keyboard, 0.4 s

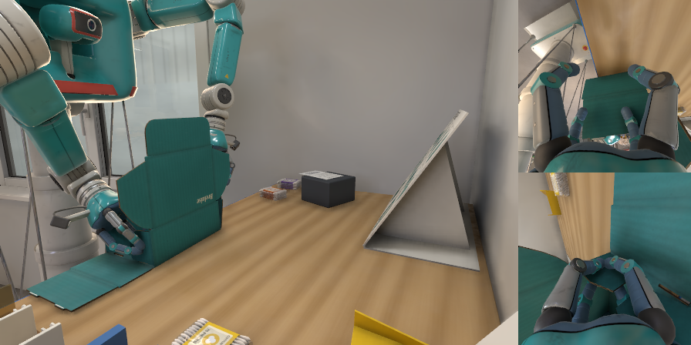R -220 239 529, 72 57 -38, -2 57 82, 2, tips 0 -8 122, 8 0 123, 0 7 122, -7 0 123. L -138 172 780, -13 95 -28, 99 16 6, 86, tips 0 50 123, 52 0 123, 0 -49 123, -48 0 124. Base. Camera 1057, 0 20 98, 100 2 0

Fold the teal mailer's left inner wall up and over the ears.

R> x2 L> d6 r2 s7 i1 q1 j1 x6 index -4 0 0 middle 0 2 0 ring 2 0 0
